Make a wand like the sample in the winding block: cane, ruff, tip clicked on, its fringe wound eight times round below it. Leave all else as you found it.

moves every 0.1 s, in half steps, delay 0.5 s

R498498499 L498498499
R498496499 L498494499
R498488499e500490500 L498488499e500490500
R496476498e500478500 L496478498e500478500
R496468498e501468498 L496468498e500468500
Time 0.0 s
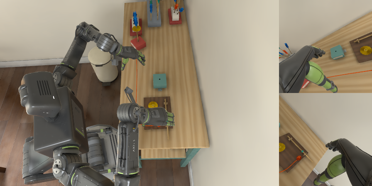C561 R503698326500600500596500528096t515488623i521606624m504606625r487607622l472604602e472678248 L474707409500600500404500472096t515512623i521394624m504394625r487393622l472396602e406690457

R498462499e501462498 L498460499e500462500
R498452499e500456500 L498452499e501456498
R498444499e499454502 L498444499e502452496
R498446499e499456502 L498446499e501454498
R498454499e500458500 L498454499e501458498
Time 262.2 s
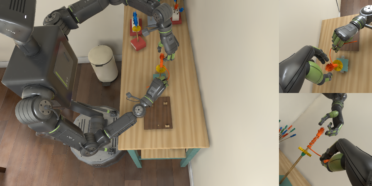C561 R515717392557544569528410534000t515542623i523548625m506548625r490543556l478542551e420725307 L514688411477594526440465572034t515478624i524429625m506428625r490459566l478460559e457641467

R498498502 L496500501500498500500t500497500i500503500
R494498507 L493498503500488500500m500504500r500500501
R489498512 L493498507500472500500t500497500i500504500m500504500
R489496516 L494498507500440500500t500497500i500504500m500504500
R493496515 L497498505500412500500t500499500i500499500m500501500
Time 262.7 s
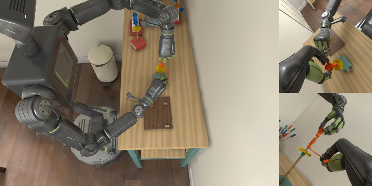C561 R515717392557544569528410534000t515542623i523548625m506548625r490543556l478542551e420725307 L514690411502594534506466594025t515472624i524433625m506432625r490459566l479461559e460644463

R496496509 L499498504502400498500t501492498i500501499m500502498r500500498l500500499e485480521
R497498505 L501498504502396500500t501486495i499504498m500505497r500500497l500500497
L502498502500396500500t501484495i499507498m499507497e490476510
R498496502 L502498502500396500500m499509497r500500497
L500498502502396500500m499510496r500500497l501499498
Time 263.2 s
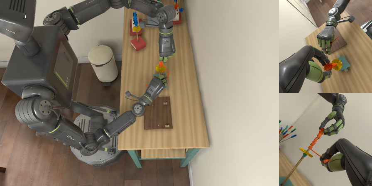C561 R513717395557544569528410534000t515542623i523548625m506548625r490543556l478542551e420726308 L513691412493594534483466592018t515470624i524437625m506437625r490460566l479461559e458644467

R498498502 L497498504502396500500t502490498i499505499m500509497l501499498e503476486
R498498502 L497498504502396500500t502492498i499503499m500508497r500500497l501499498
R497498504 L497498504500396500500l500500498
R497496504 L496498501500396498500m500507497r500500497l500500498e510482473
R498496502 L496498501502396500500t501490497l500500498
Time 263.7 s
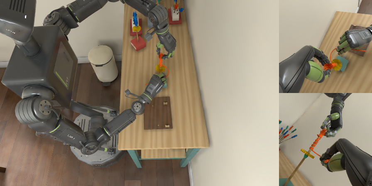C561 R513717397557544569528410534000t515542623i523548625m506548625r490543556l478542551e420726309 L512691413470594517418466546016t515467623i524438624m506435625r490460564l479461557e454638471

R498498502 L495498503502396500500t501489497i500504499m500508497r500499498l500499498
R498498502 L494498501502398500500e515496466
R498498502 L492498500500398500500t501487496i499505499m500509496r500499499
R497496504 L492498500500396500500t502486496r499499499l500499499e513496468
L492498498500396500500t502485495i499506498m499511495
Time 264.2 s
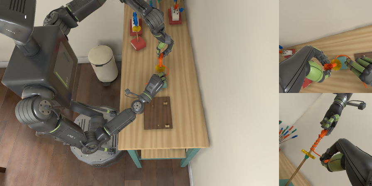C561 R513717398557544569528410534000t515542623i523548625m506548625r490543556l478542551e421726310 L512691413471594481421466450016t515468624i523438624m506436625r490460559l479460553e455633467

R496496501 L494498499502404500500r500499499
R496498501 L496498499500440500500t501488497i499505499m499510496r500499499
Lt501491498i499503500m500508497
Lr500499499
L496498499500500500500t502490497i500503499
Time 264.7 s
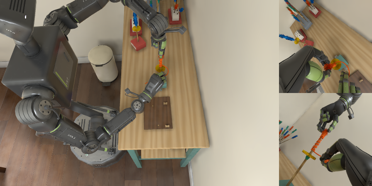C561 R513717399557544569528410534000t515542623i523548625m506548625r490543556l478542551e421726310 L512691413499594466498466406015t515468624i523438625m507436625r490459557l479458551e458631459

hold
hold
hold
R498498498 L502498500500544500500
L504498499498588500500e492496517
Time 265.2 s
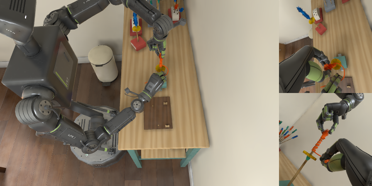C561 R513717399557544569528410534000t515542623i523548625m506548625r490543556l478542551e421726310 L512691413515594469540466415016t515468624i523439625m506437625r490458556l478458551e460632456

R498498498 L504498499498602500500
L505498497500602500500t500490497
R499496496 L505498497498602500500e491502525
L503498495498602500500t501488496i499504499m500509496
R499498496 L501498494498602500500t501486496i499505499
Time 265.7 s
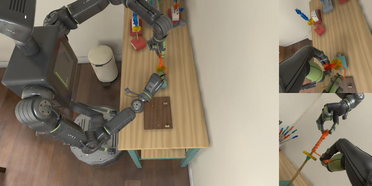C561 R513717399557544569528410534000t515542623i523548625m506548625r490543556l478542551e421726310 L512691413510594468529466411016t515468624i524439625m506437626r490457556l478458551e460632457

L502498492498602500500t501485495i499506498m499511495e491512525
L502498492500602500500e492512521
L500498492500602500500e494516517
L499498494498602500500e497520516
L497496493498594500500t502489497i499504499m500508497
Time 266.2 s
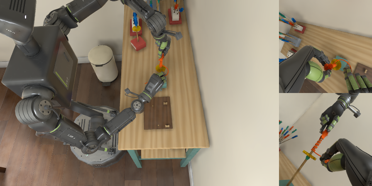C561 R513717398557544569528410534000t515542623i523548625m506548625r490543556l478542551e421726310 L513691413479594473443466426016t515468624i524439625m506437626r490457556l478458551e457632464

L497496495500560500500t501496499i500501500m500503499
Lt500501500i500499500m500499500
L498494500t500504500i500497500m500496500
L496492499t500501500i500500499m500499500
L498488500t500502500i500498500m500498500
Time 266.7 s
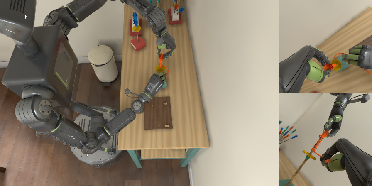C561 R513717398557544569528410534000t515542623i523548625m506548625r490543556l478542551e420726310 L513691412466594502406465506014t515468624i524439625m505437625r490457556l478458551e455636469

Rt502515494 L498484498t500513501i500487501m500488500r500500503l500502504
Rt501504498i500502500m500503499r500500502l501499501 L498472498t500515501i500484501m500486500r500501503l500501503
Rt500484501i503519502m501518501r500497503l501499503 L496462499r500502507l501502506
Rt500470502i501533501m501530502r500497507l501498504 L489456502500498500500i500494500m501495500r500501503l500500503
Rt500469501i500527500m500530501r500499507l501498507 L480454508500494500500l500500503
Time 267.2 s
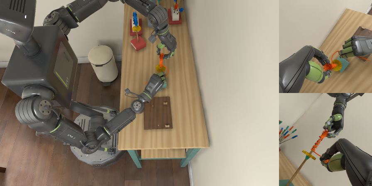C561 R513717398557544569528410534000t515542623i523548625m506548625r490543556l478542551e420726310 L513690412467594511411465530019t515470624i524437625m505434626r490457556l478458551e455637470

Ri499519499r500500506 L465456521500488498500t501501500r500500502l500500502
Ri499508499l500499504 L446462534500482500500e463476541
L428468544500474500500e452478553
Rm500501500 L416474550500470500500r500500502l500500501e445486560
L421480547500472500500
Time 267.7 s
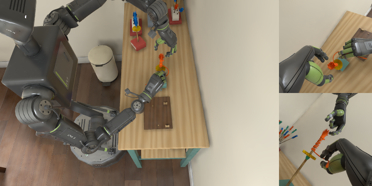C561 R513717398557544569528410534019t515530625i525564627m507564626r490540560l479541554e420726310 L513682412467594511411465529048t514484625i524422625m506421626r490459561l479460556e454634470

L433484539502476502500r500500502l500501501
R499498496 L452488527502484502500
R497496493 L470492516500490502500r500501501l501501501
R492492488 L484494507500494500500
R489490485
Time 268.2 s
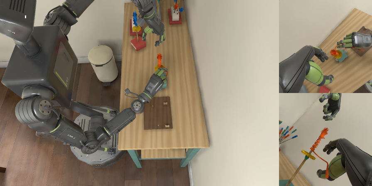C561 R513717398557544569528410534058t515510624i524583626m506583625r490540566l479539560e420726310 L497673422467594504406467511049t515485625i524421626m506420626r490459564l478460558e443629483

R484486480
R477484475
R472480470
R470476465
R468472459
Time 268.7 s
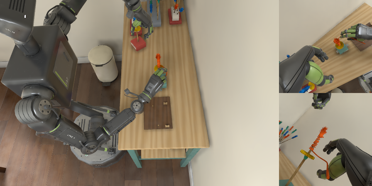C561 R512717397557544569528410534058t515510624i524583626m506583625r490540566l479539560e420726309 L485671429466594499406466498049t515485625i524421626m506420626r490460566l479461560e434629491

R467470450
R465468442
R467466434
R469468432e469476441
R472472439e467480450
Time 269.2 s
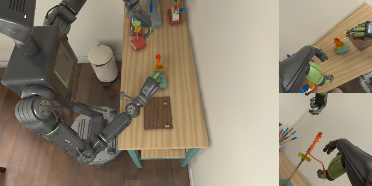C561 R506712390557544569528410534058t515510624i524583626m506583625r490540566l479539560e418723297 L485671429466594499406466497049t515485625i524421626m506420626r490460566l479461560e434629491

R479478455e474486468
R488484471e481492482
R495492487e491496492
Re498500500
L498498500
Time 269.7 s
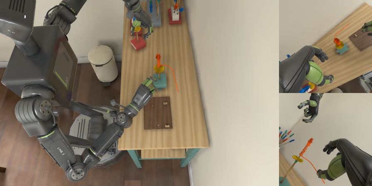C561 R497704374557544569528410534058t515510624i524583626m506583625r490540566l479539560e412716278 L485671429466594499406466497049t515485625i524421626m506420626r490460566l479461560e434629491

R498498500
hold
hold
hold
hold
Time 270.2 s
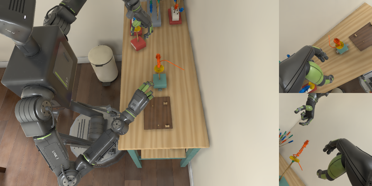C561 R495701367557544569528410534058t515510624i524583626m506583625r490540566l479539560e408714273 L485671429466594499406466497049t515485625i524421626m506420626r490460566l479461560e434629490

hold
hold
hold
hold
hold
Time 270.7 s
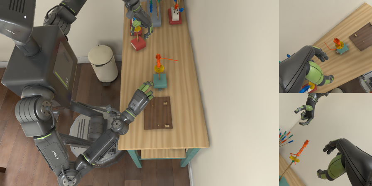C561 R495701367557544569528410534058t515510624i524583626m506583625r490540566l479539560e408714273 L485671429466594499406466497049t515485625i524421626m506420626r490460566l479461560e434629490

hold
hold
hold
hold
hold
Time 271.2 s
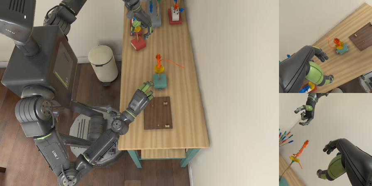C561 R495701367557544569528410534058t515510624i524583626m506583625r490540566l479539560e408714273 L485671429466594499406466497049t515485625i524421626m506420626r490460566l479461560e434629490

hold
hold
hold
hold
hold
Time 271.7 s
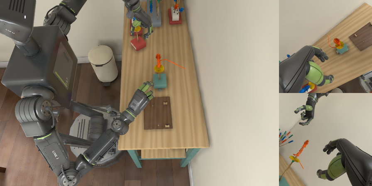C561 R495701367557544569528410534058t515510624i524583626m506583625r490540566l479539560e408714273 L485671429466594499406466497049t515485625i524421626m506420626r490460566l479461560e434629490

hold
hold
hold
hold
hold
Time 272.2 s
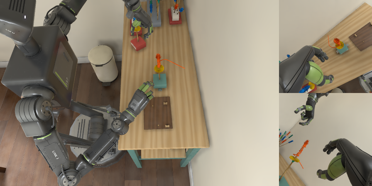C561 R495701367557544569528410534058t515510624i524583626m506583625r490540566l479539560e408714273 L485671429466594499406466497049t515485625i524421626m506420626r490460566l479461560e434629490

hold
hold
hold
hold
hold
